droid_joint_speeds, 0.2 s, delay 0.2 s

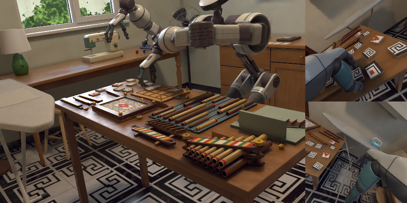R joints 34 84 42 114 86 -92 20, 584 -551 1062, 0 0 -100, 100 0 0, 119, tips 21 -14 152, 30 130 154, 6 130 155. L joints 137 13 -97 118 60 -94 111, 620 -163 821, 0 0 -100, -100 -8 0, 58, tips 21 -19 153, 30 -97 154, 6 -97 155. Torso joints 237. Base. Camera 1543 1336 1265, -50 -81 -31, -82 56 -10

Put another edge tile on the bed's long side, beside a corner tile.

[0.00, 0.00, 0.00, 0.00, 0.00, 0.00, 0.00, 0.00, 0.000, 0.000, 0.000, 0.000, 0.000, 0.000, 0.000, 0.000, 0.000, 0.00, 0.00, 0.00, 0.00, 0.00, 0.00, 0.00, 0.55, -0.001, -0.017, 0.000, 0.001, 0.018, 0.000, 0.000, 0.015, 0.000, 0.000, 0.000, 0.000, 0.00]
